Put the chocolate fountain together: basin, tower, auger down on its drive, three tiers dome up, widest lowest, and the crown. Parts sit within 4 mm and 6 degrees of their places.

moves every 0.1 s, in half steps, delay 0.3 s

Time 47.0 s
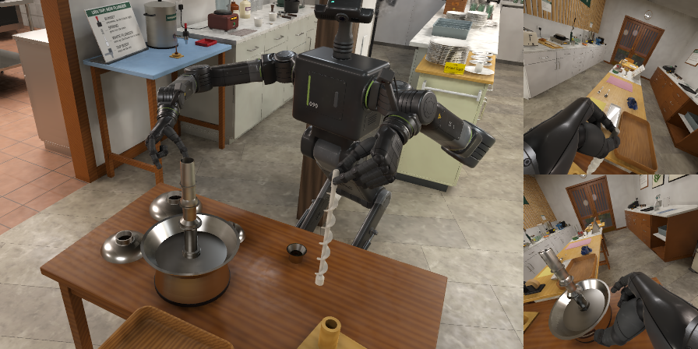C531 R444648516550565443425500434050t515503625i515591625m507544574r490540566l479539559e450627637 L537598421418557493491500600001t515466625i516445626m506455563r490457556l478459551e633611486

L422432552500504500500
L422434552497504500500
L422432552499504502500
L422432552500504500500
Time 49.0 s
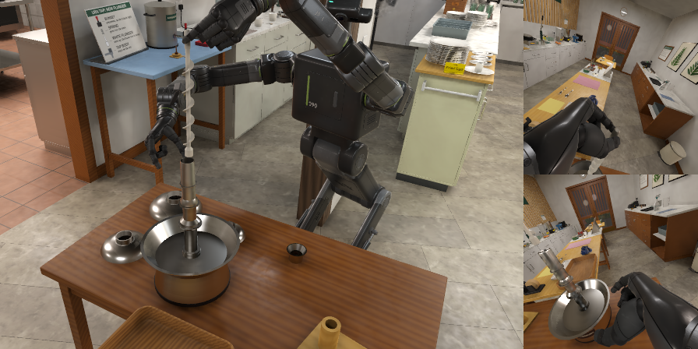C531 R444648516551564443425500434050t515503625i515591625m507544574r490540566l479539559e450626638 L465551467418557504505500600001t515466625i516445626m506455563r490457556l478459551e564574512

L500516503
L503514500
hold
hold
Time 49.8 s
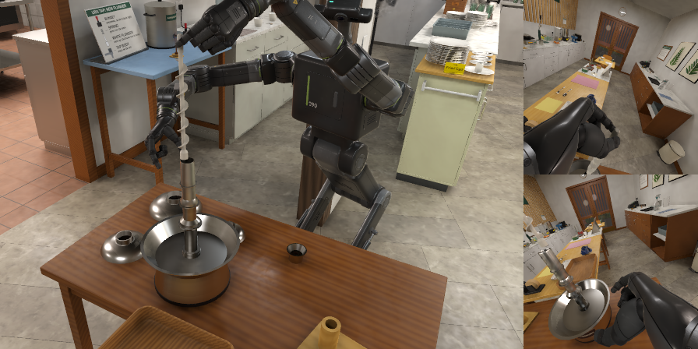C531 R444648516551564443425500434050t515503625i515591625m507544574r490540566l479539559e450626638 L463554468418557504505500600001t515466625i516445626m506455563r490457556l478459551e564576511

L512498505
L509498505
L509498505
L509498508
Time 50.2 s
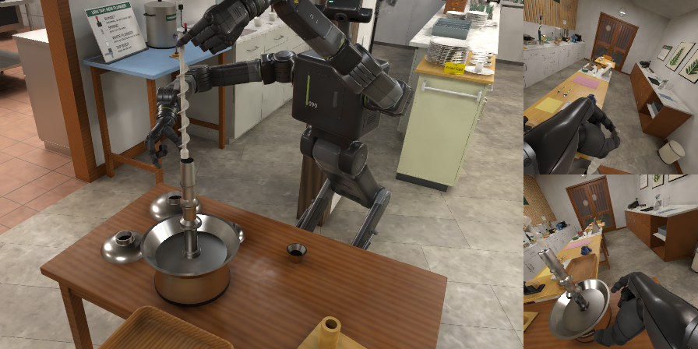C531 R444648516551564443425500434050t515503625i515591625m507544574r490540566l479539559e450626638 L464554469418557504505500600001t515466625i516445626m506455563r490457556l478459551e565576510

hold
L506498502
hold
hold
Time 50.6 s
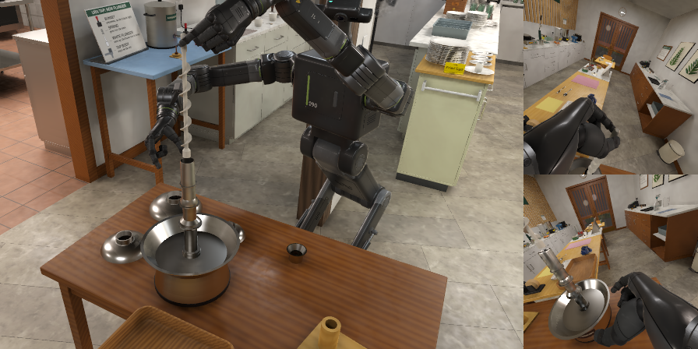C531 R444648516551564443425500434050t515503625i515591625m507544574r490540566l479539559e450626638 L465554470418557504505500600001t515466625i516445626m506455563r490457556l478459551e566576509

L504504501
L502510501
L503516500
L503516500
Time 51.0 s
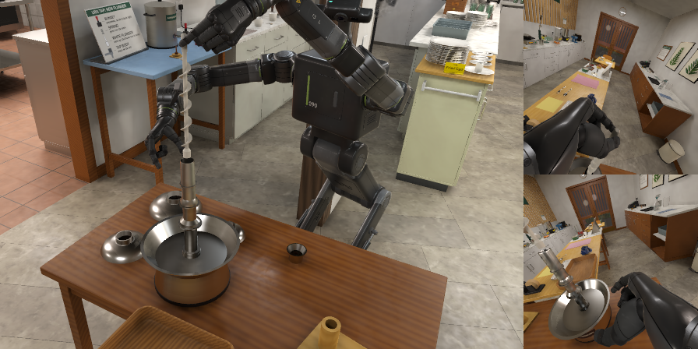C531 R444648516551564443425500434050t515503625i515591625m507544574r490540566l479539559e450626638 L465554470418557504505500600001t515466625i516445626m506455563r490457556l478459551e566576508

L506510500
hold
hold
hold
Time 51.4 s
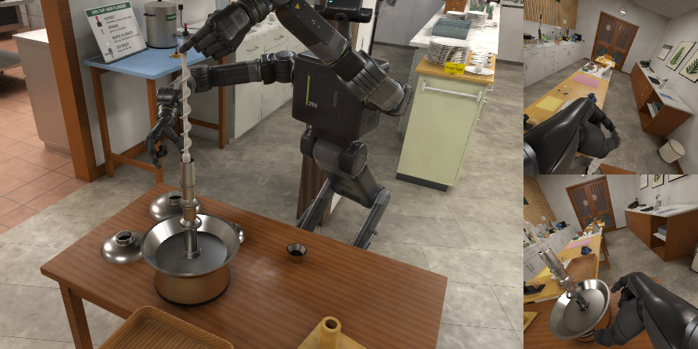C531 R444648516551564443425500434050t515503625i515591625m507544574r490540566l479539559e450626638 L464557470418557504505500600001t515466625i516445626m506455563r490457556l478459551e567579506

L508504496
L514510493
L517512489
L517512489
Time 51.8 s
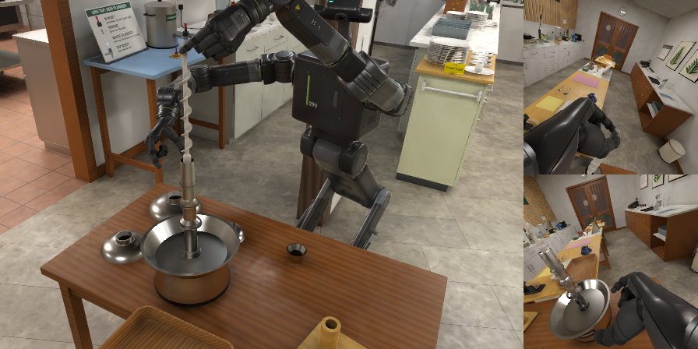C531 R444648516551564443425500434050t515503625i515591625m507544574r490540566l479539559e450626638 L465558470418557504505500600001t515466625i516445626m506455563r490457556l478459551e568579506

L514512493
L508514499
L503518503
L499522504
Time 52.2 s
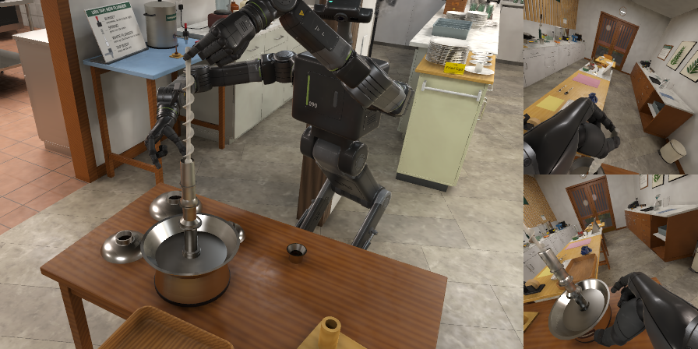C531 R444648516551564443425500434050t515503625i515591625m507544574r490540566l479539559e450626638 L467561468418557504505500600001t515466625i516445626m506455563r490457556l478459551e571582502

L495528503
L490536502
L490548499e502522488
L490560497
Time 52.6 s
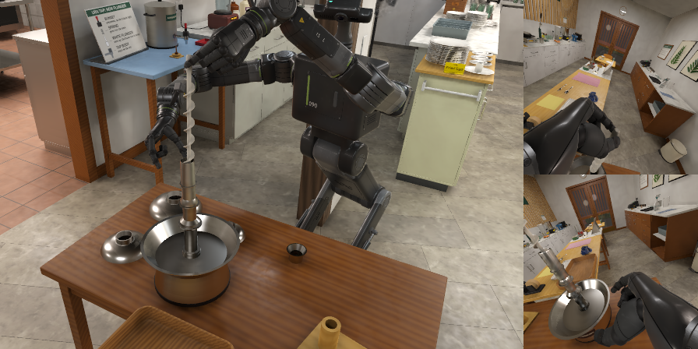C531 R444648516551564443425500434050t515503625i515591625m507544574r490540566l479539559e450626638 L466565468418557504505500600001t515466625i516445626m506455563r490457556l478459551e571585500

L495580496
L500592497
L504604498
L504606498e522564477
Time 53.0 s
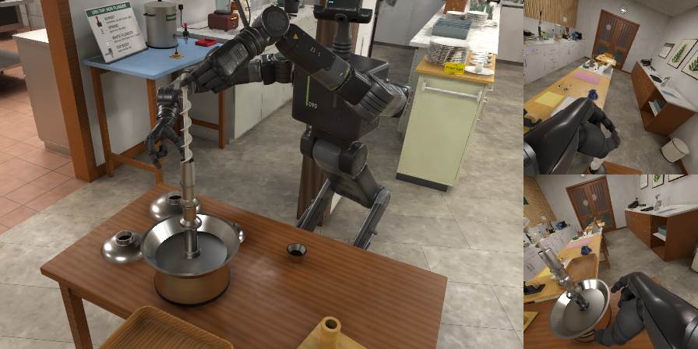C531 R444648516551564443425500434050t515503625i515591625m507544574r490540566l479539559e450627637 L464578468418557504505500600001t515466625i516445626m506455563r490457556l478459551e573592497

L503600500e520556483
L503592503e516550487
L503576503e513542490
L503558500
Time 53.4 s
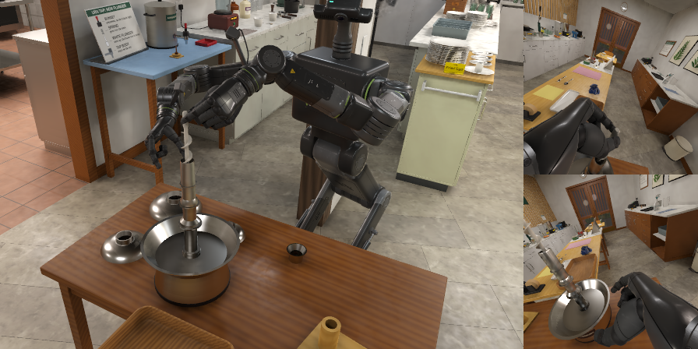C531 R444647516550564443425500434050t515503625i515591625m507544574r490540566l479539559e450626638 L464600468418557504505500600001t516466625i516445626m506455563r490457556l478459551e577605492

L503538500
L504526501
L504518501t500486495
L503514500
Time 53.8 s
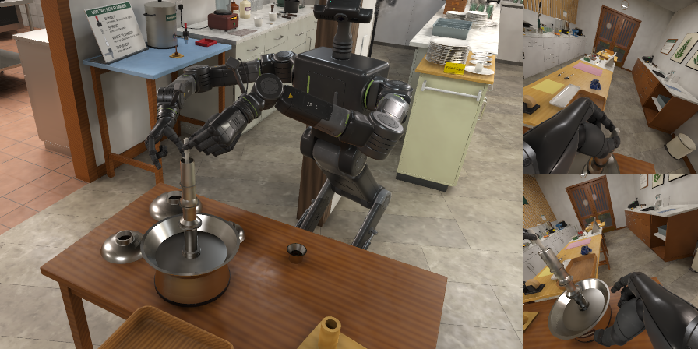C531 R444648516551564443425500434050t515503625i515591625m507544574r490540566l479539559e450626638 L464613468418557504505500600001t516466625i516445626m506455563r490457556l478459551e580612490

L503510500501500498500
hold
hold
L502512501501486498500
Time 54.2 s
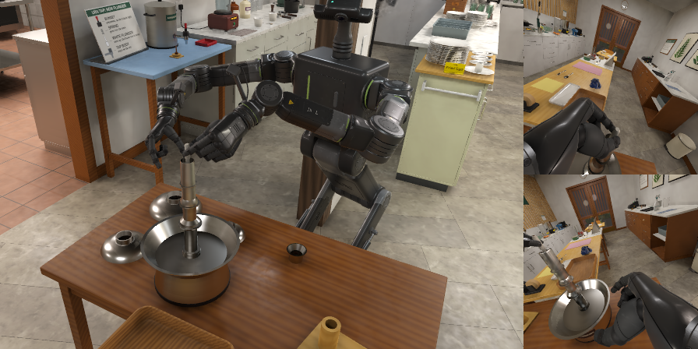C531 R444647516550564443425500434050t515503625i515591625m507544574r490540566l479539559e450626638 L464615468418556504506500600001t516466624i516445626m506455563r490457556l478459551e580614490

L502516504501472498500
L499516507500462497500
L498510509500466497500
L500496506500492500500
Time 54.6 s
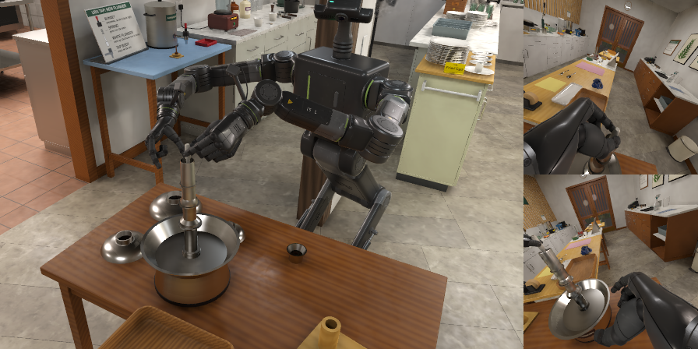C531 R444648516551565443425500434050t515503625i515591625m507544574r490540566l479539559e450627637 L464616468418557498497500600001t516466624i516445626m506455563r490457556l478459551e578614491

L504496498500518500500t501488497i502512496m500500499e521500491
L508496491500532500500t501492498i501509497
L506496492500536500500t501493499i501508498m500500501r500500501l500500501
L504498493500538500500t501492498i501510497m500500502r500500502
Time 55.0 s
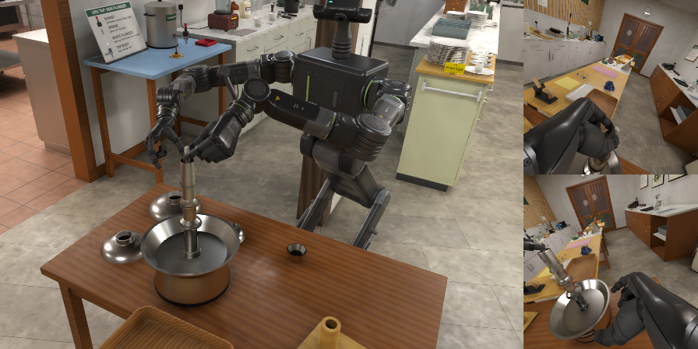C531 R443648516551564443425500434050t515503625i515591625m507544574r490540566l479539559e450626638 L463618468419558491489500599000t514465624i516445626m506455563r490457556l478459551e576614492

L501498493499538502500i501509497m500500503l500501502
L501498493500538503500t501490497i502510497e523502491
L501496496502534501500t501489497i502511497m500501500l501500500
L505496497500514500500t501488497i502512496m500500498r500500499l501499499
